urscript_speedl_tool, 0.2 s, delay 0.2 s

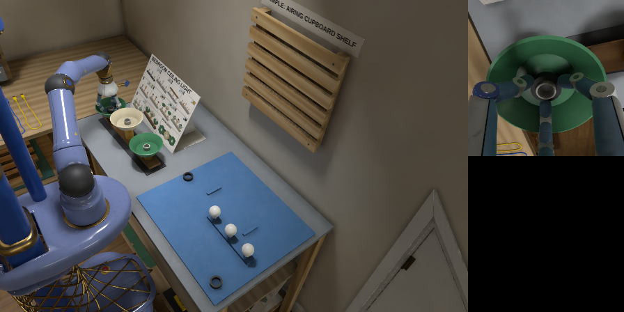R -490 1100 1392, 0 100 0, -3 0 -100, 38, tips 0 -27 146, 23 13 146, -24 13 146. Base. Camera 1200, 6 70 71, 100 -8 0

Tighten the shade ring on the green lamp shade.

speedl(in_tool([0.000, 0.000, 0.000, 0.00, 0.00, 0.00]), a=5)
rq_move(169)
set_thumb([0.000, -0.020, 0.001])
set_index([0.016, 0.008, 0.001])
set_middle([-0.017, 0.007, 0.001])
set_base([0.000, 0.000, 0.00])
